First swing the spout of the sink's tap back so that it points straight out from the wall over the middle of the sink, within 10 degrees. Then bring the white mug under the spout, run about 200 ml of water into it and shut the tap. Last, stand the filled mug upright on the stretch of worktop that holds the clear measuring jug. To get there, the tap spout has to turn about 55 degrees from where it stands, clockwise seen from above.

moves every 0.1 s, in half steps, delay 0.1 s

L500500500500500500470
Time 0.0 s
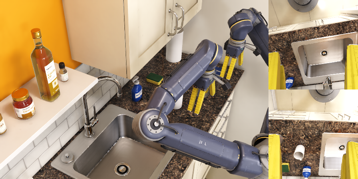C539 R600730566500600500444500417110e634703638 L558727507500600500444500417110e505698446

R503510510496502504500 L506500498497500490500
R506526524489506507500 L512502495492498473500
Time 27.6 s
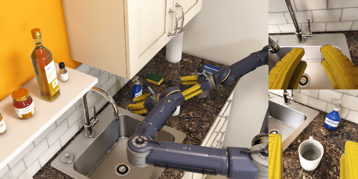C539 R552791611409540506507500600106e680763652 L487778560422551537543500590035e496748461

L513500491498504500533
hold
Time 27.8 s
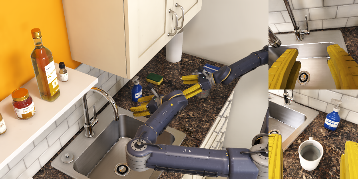C539 R552790611409540506507500600106e680763652 L491778557425551541548500588061e495748457

L500500500500500500500
hold
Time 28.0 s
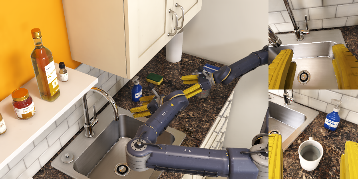C539 R552790611409540506507500600106e680763652 L491778557425551541548500588077e495748457

hold
hold
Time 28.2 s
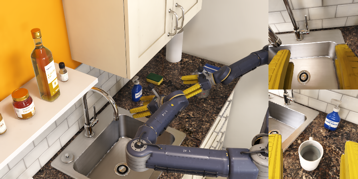C539 R552790611409540506507500600106e680763652 L492778557425551541548500588081e495748457

hold
hold
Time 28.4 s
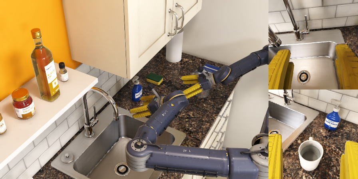C539 R552790611409540506507500600106e680763652 L492778557425551541548500588081e495748457

hold
hold
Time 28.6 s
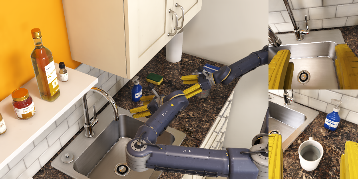C539 R552790611409540506507500600106e680763652 L492778557425551541548500588081e495748457

hold
hold
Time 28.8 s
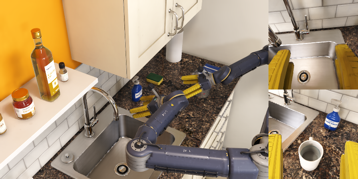C539 R552790611409540506507500600106e680763652 L492778557425551541548500588081e495748457

hold
hold
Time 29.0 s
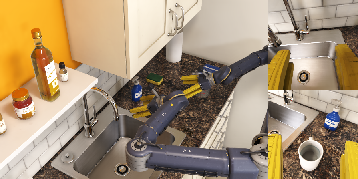C539 R552790611409540506507500600106e680763652 L492778557425551541548500588081e495748457

hold
hold
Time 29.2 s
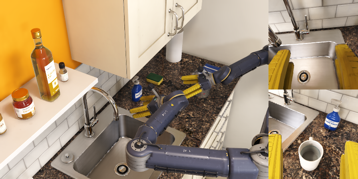C539 R552790611409540506507500600106e680763652 L492778557425551541548500588081e495748457

hold
hold
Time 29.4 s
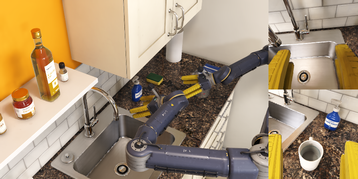C539 R552790611409540506507500600106e680763652 L492778557425551541548500588081e495748457

done
